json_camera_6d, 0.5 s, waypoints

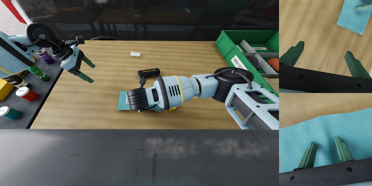R -3 39 564, 1 8 100, 100 2 -1, 43. L -240 -101 498, 42 43 80, 16 83 -53, 93. Base. Head 0 58. Camera 518, 0 -53 -85
{"right": {"position": [-0.003, 0.039, 0.564], "rotation": [0.020, -0.997, 0.078, 1.000, 0.019, -0.014], "gripper": 0.043}, "left": {"position": [-0.240, -0.101, 0.498], "rotation": [0.895, -0.349, -0.276, 0.158, 0.830, -0.534], "gripper": 0.093}, "base": [0.000, 0.000, 0.000], "head": [0.002, 1.010]}

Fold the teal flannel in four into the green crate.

{"right": {"position": [-0.002, 0.041, 0.569], "rotation": [0.018, -0.996, 0.088, 1.000, 0.017, -0.016], "gripper": 0.040}, "left": {"position": [-0.240, -0.102, 0.499], "rotation": [0.895, -0.349, -0.276, 0.158, 0.830, -0.535], "gripper": 0.093}, "base": [0.000, 0.000, 0.000], "head": [0.002, 1.009]}
